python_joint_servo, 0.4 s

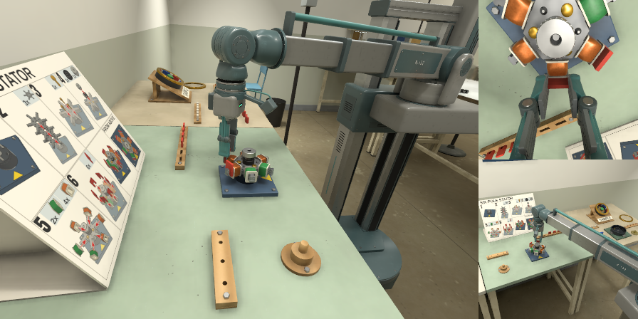R joints 70 92 158 158 0 -93 50, 316 -727 931, 0 0 -100, 87 -50 0, 23. Torso joints 636. Camera 885 -799 1204, -87 16 -47, 14 99 7
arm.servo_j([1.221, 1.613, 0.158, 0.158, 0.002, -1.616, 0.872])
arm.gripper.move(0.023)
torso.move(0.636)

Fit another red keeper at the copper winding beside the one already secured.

arm.servo_j([1.221, 1.607, 0.157, 0.158, 0.002, -1.609, 0.873])
arm.gripper.move(0.033)
